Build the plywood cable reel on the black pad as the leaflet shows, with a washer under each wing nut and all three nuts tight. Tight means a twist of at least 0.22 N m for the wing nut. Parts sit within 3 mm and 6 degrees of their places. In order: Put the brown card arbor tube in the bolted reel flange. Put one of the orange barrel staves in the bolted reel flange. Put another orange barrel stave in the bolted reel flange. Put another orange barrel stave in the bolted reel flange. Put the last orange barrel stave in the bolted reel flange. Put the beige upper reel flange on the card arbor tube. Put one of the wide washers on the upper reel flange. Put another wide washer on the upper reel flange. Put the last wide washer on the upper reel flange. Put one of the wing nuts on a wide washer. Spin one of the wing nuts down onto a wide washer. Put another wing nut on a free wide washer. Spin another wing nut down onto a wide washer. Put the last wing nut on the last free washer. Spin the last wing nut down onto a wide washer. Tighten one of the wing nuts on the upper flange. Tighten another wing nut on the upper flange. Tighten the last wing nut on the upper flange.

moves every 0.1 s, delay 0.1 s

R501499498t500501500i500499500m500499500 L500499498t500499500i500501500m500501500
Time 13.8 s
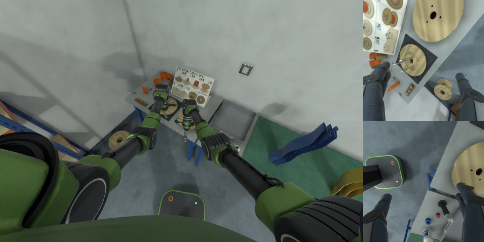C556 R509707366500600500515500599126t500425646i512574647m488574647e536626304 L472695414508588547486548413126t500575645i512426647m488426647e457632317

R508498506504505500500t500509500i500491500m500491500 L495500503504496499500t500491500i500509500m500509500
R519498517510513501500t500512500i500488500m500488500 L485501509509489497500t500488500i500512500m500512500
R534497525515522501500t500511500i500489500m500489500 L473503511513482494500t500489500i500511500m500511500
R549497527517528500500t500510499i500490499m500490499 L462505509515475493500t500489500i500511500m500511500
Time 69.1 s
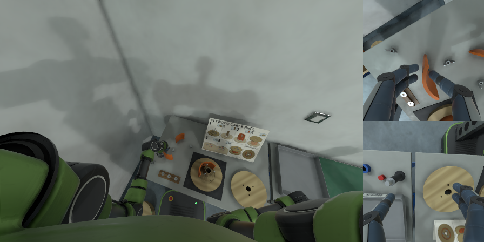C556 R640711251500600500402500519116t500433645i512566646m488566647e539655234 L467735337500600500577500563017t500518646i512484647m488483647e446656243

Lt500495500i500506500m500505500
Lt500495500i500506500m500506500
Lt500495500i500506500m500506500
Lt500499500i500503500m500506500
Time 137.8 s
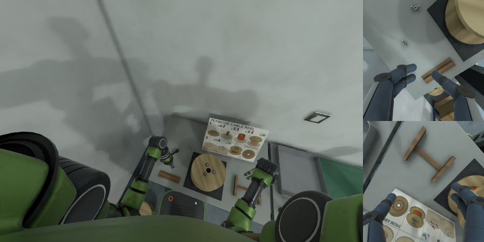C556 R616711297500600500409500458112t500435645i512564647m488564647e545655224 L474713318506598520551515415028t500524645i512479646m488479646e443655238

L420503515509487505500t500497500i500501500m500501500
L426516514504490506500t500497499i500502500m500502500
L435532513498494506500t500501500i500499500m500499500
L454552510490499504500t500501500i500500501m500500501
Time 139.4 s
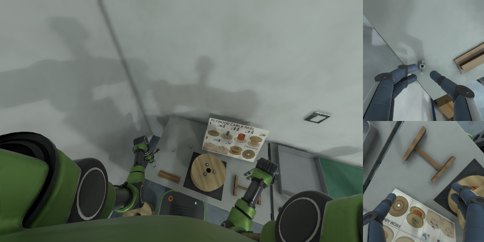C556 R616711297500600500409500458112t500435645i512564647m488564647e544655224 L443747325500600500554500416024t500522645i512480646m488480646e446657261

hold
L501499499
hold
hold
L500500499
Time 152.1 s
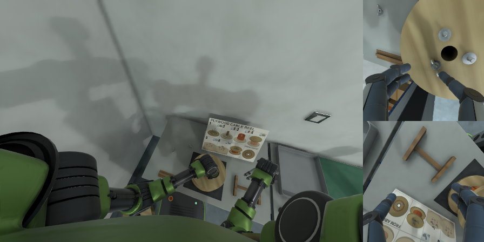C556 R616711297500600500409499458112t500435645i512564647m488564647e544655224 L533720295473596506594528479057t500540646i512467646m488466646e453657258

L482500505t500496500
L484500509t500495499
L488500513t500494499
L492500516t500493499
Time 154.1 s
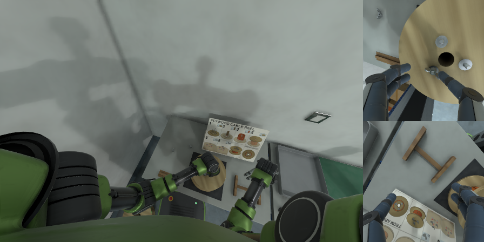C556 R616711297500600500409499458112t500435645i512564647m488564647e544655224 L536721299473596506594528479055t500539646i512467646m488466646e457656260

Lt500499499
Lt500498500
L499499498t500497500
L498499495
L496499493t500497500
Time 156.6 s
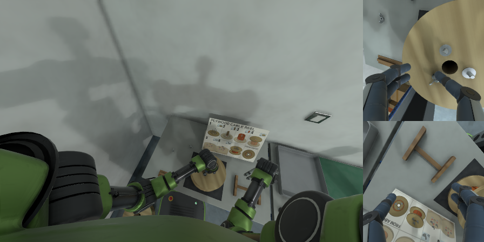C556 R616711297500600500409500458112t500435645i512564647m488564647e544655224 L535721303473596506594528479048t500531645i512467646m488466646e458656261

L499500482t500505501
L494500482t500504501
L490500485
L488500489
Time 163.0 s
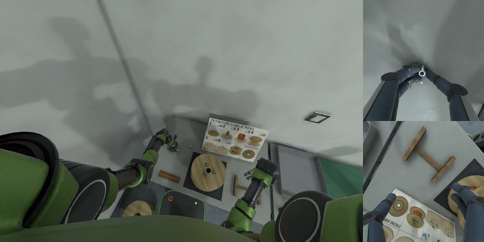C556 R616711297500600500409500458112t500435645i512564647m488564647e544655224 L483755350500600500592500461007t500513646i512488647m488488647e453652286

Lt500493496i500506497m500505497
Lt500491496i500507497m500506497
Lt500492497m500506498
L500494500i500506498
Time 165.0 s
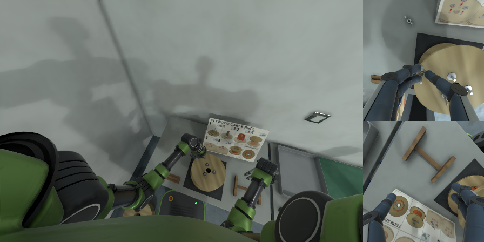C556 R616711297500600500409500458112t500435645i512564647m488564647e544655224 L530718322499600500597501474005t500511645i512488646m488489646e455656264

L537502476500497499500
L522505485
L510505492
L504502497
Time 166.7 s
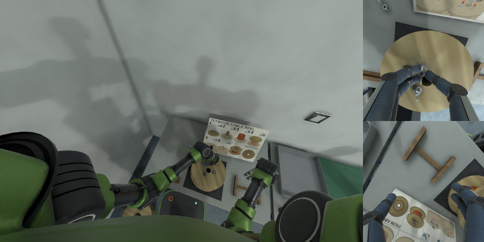C556 R616711297500600500409499458112t500435645i512564647m488564647e544655224 L546722313500600500598500478005t500511645i512488646m488489646e460656265

L499507499
L499506499
hold
hold
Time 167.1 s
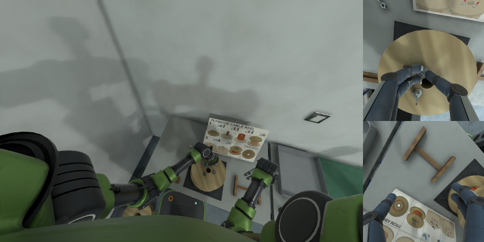C556 R616711297500600500409499458112t500435645i512564647m488564647e544655224 L546724313500600500598500478005t500511645i512488646m488489646e460656265

L499500500
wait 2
L498498500501500504500t500496499i500504499m500504499
L496496500502500508500t500499500i500501500m500501500
L495494500502500511500t500501500i500498500m500498500
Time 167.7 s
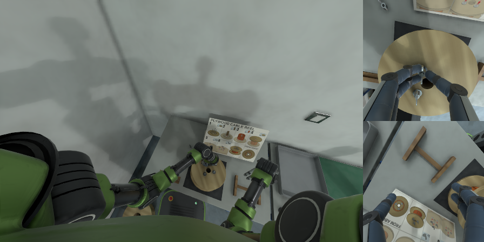C556 R616711297500600500409499458112t500435645i512564647m488564647e544655224 L546724313498600501598502478006t500512645i512489646m488489646e460656266

L494493501503500512500t500502499i500496500m500496500
L492493501503500512500t500502499i500495500m500495500
L492493500503500512500t500504499i500492500m500492500
L492493500503500512500t500513499i500485500m500485500
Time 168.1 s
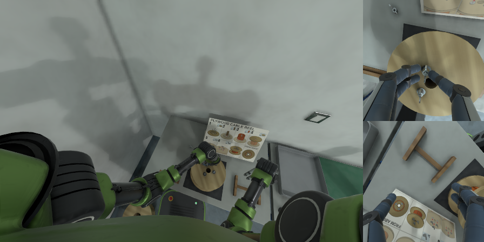C556 R616712297500600500409499458112t500435645i512564647m488564647e544655224 L544722314486599504596515478016t500519646i512485646m488486646e463655267

L493493499502500512500t500520498i500482500m500482500
L493495497502500509500t500520498
L494496494t500510499m500491500
L492498491t500500501
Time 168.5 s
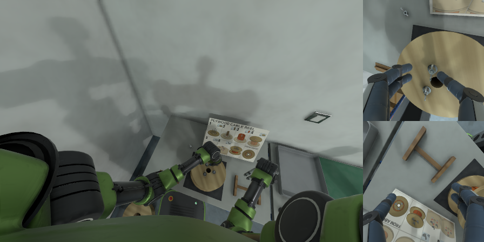C556 R616711297500600500409499458112t500435645i512564647m488564647e544655224 L542720314474596506594527479053t500538644i512468646m488469646e467654268

L490499490
L487499491
L484500493t500498500
L482500498t500499500
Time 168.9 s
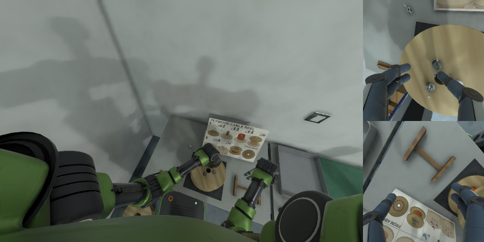C556 R616711297500600500409499458112t500435645i512564647m488564647e544655224 L538720311473596507594528479053t500536645i512466646m488466646e464655266

L482500502
L483500508t500497500
L486500512t500496500
L491500516
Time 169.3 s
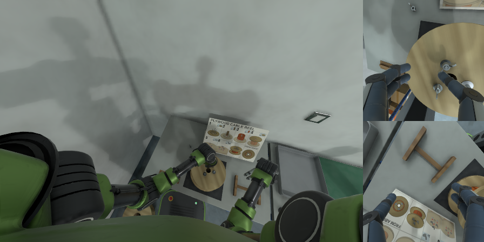C556 R616711297500600500409499458112t500435645i512564647m488564647e544655224 L534720312473596506594527479054t500538646i512466646m488466646e460656264

L495500517500499500500t500495500
L502500517
L507500516
L513499513
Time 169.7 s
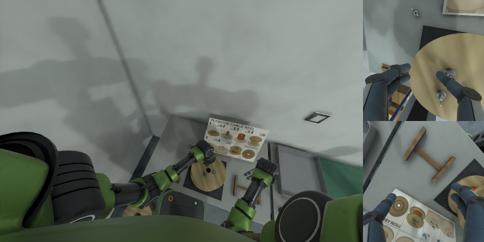C556 R616711298500600500409500458112t500435645i512564647m488564647e544655225 L533720317473596506594528479049t500533645i512466646m488466646e461655266

L516500509
L518499503t500502500
L518500497t500504500
L516500491t500505500
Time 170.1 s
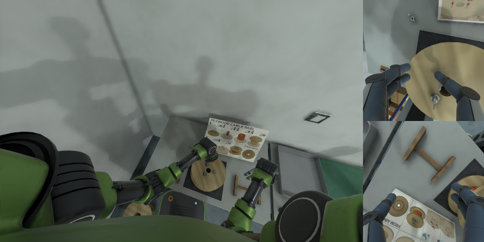C556 R616711297500600500409500458112t500435645i512564647m488564647e544655224 L538720320473596506594528479047t500530645i512466646m488466646e466654269

L512500486t500506500
L507500483t500507501
L503500481t500506501
L497500482t500505501
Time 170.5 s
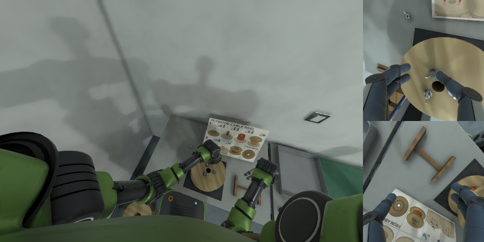C556 R616711297500600500409499458112t500435645i512564647m488564647e544655224 L541720316473596506594528480051t500534645i512466646m488466646e468654269

L492499483
L486500486
L483500490
L481500495t500498500
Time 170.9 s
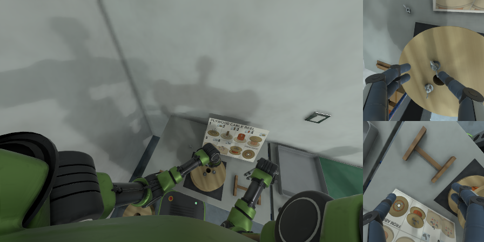C556 R616711297500600500409499458112t500435645i512564647m488564647e544655224 L539720311473596506594527480056t500539646i512466646m488466646e465655266

L481500501
L482500506t500496499
L485500511t500495499
L490500515t500494499
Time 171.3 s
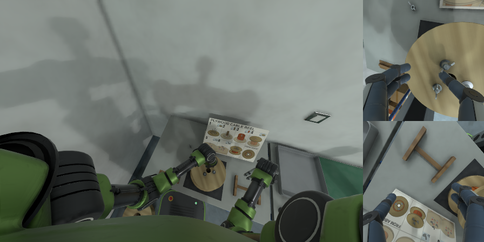C556 R616711297500600500409499458112t500435645i512564647m488564647e544655224 L534720312473596506594527479056t500540646i512466646m488466646e460656264

L494500518t500493499
L500499518
L506499517t500495500
L512499514
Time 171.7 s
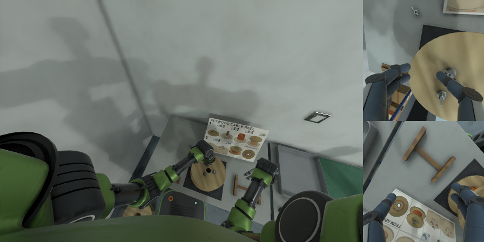C556 R616711298500600500409500458112t500435645i512564647m488564647e544655225 L533720318473596506594528479049t500532645i512466646m488466646e462655267

L515499510
L518499505t500502501
L518500499t500504501
L517500493t500506501
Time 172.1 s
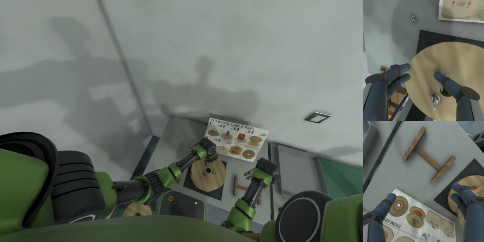C556 R616711297500600500409500458112t500435645i512564647m488564647e544655224 L538720320473596506594528479046t500529645i512466646m488466646e467654269

L513500488t500507501
L509500484t500508501
L504500482t500508500
L499500481t500506500
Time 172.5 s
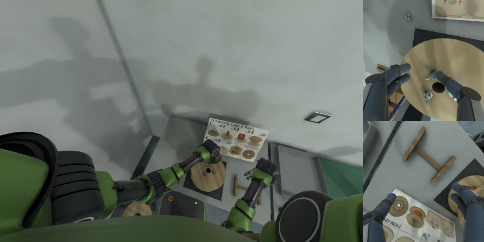C556 R616711297500600500409499458112t500435645i512564647m488564647e544655224 L541721316473596506594528480051t500534646i512466646m488466646e468654269

L493499482
L488499484
L484500488
L482500494t500499500
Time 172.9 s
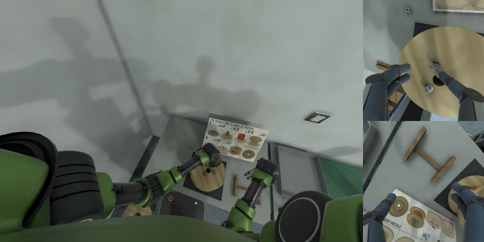C556 R616711297500600500409499458112t500435645i512564647m488564647e544655224 L539720311473596506594527480056t500540646i512466646m488466646e465655266

L481500499t500497500
L482500505t500496500
L484500509t500494500
L488500514t500493500
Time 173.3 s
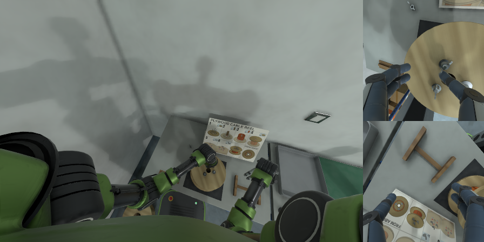C556 R616711297500600500409499458112t500435645i512564647m488564647e544655224 L534721311473596506594527479057t500540646i512466646m488466646e461656264

L492500517t500493500
L498499518t500493499
L504499517
L510499515
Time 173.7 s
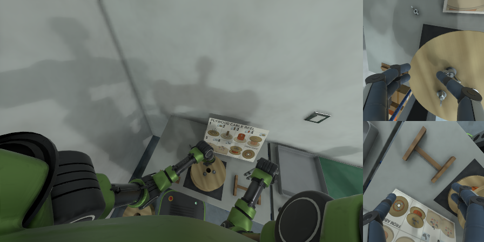C556 R616711298500600500409500458112t500435645i512564647m488564647e544655225 L532721316473596506594528479050t500533645i512466646m488466646e461655266

L514499512
L517499506t500502500
L518500501t500503501
L517500495t500505501
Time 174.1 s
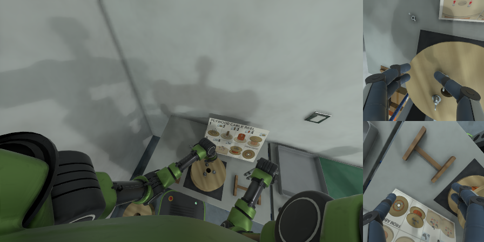C556 R616711297500600500409500458112t500435645i512564647m488564647e544655224 L537721320473596506594528479046t500529644i512466646m488466646e465654269

L515500490t500506501
L510500487t500507501
L506500486t500508501
L502500487t500507501
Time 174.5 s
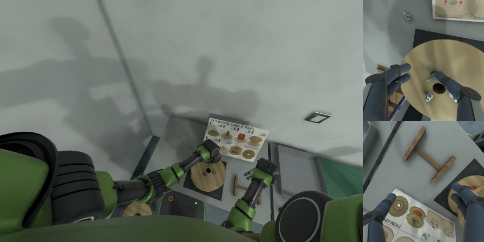C556 R616711297500600500409499458112t500435645i512564647m488564647e544655224 L541721317473596506594528479050t500533645i512466646m488466646e468654269

L499500490
L498499493
hold
Lt500501500
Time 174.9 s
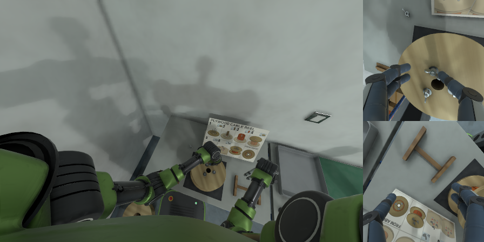C556 R616711297500600500409499458112t500435645i512564647m488564647e544655224 L541721314473596506594528480055t500538646i512466646m488466646e467654268

L499500498t500499500
hold
hold
Lt500498499
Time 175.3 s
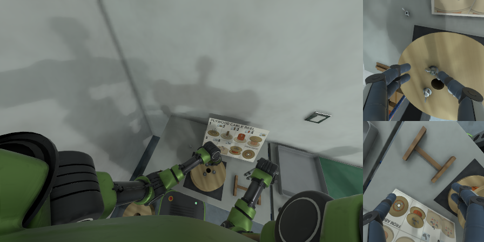C556 R616711297500600500409499458112t500435645i512564647m488564647e544655224 L541721314473596506594528480054t500537646i512466646m488466646e467654268

L499499498
L498499495
L496499493t500498500
L493499490
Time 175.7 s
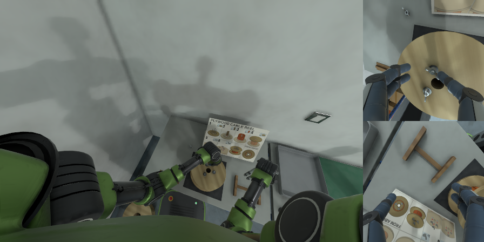C556 R616711297500600500409499458112t500435645i512564647m488564647e544655224 L541721314473596506594528480053t500536645i512466646m488466646e467654268

L490499489t500498500
L487499490
L484500493t500498500
L482500498
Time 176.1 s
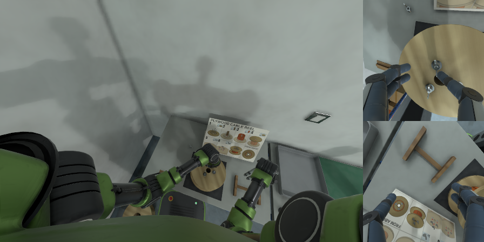C556 R616711297500600500409499458112t500435645i512564647m488564647e544655224 L538721311473596506594527480053t500536645i512466646m488466646e464655266

L481500503t500497500
L483500508
L486500512
L491500516t500496499
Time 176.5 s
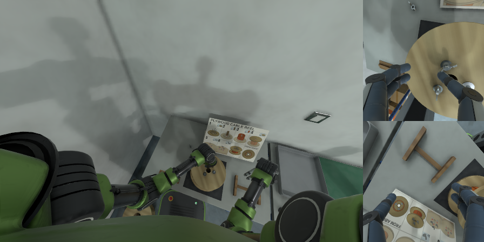C556 R616711297500600500409499458112t500435645i512564647m488564647e544655224 L534721312473596506594527479053t500537646i512466646m488466646e460656264

L496500517
L503499517
L508499516t500498500
L512499513
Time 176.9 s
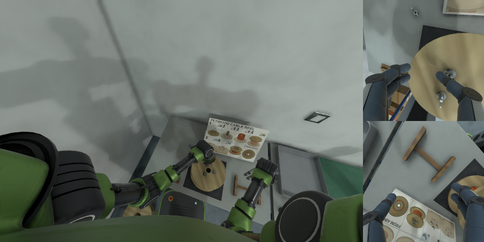C556 R616711298500600500409500458112t500435645i512564647m488564647e544655224 L533721317473596506594528479049t500533645i512466646m488466646e462655266

L515500508t500501501
L517500503
L518500498t500504501
L516500492t500506501
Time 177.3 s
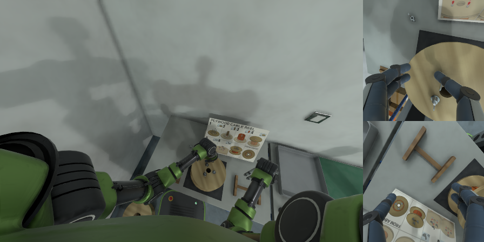C556 R616711297500600500409500458112t500435645i512564647m488564647e544655224 L537721320473596506594528479046t500530645i512466646m488466646e466654269

L513500487
L508500484t500507501
L504499482
L498499482t500505500
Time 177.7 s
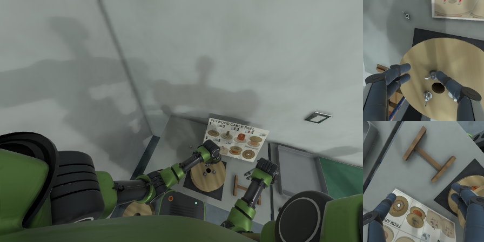C556 R616711297500600500409499458112t500435645i512564647m488564647e544655224 L541721315473596506594528480052t500535646i512466646m488466646e468654269

L493499483t500504500
L489500486
L488500490
L489500494t500499500
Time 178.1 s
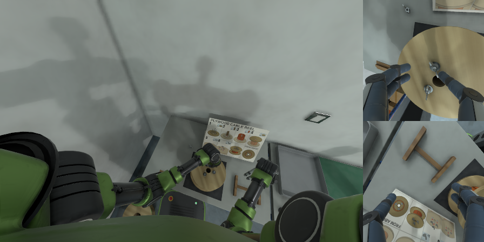C556 R616711297500600500409499458112t500435645i512564647m488564647e544655224 L540721312473596506594527480056t500539646i512466646m488466646e465655267

L491500497t500497499
Lt500496499
L496499499t500495499
L499496500t500495500
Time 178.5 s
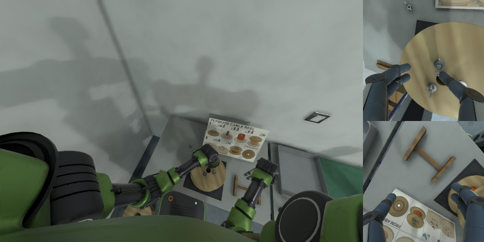C556 R616711297500600500409499458112t500435645i512564647m488564647e544655224 L538721311473596506594527480056t500539645i512466646m488466646e463655265

L502492500t500494500
L505490502t500494500
L507490503t500494499
L509491504
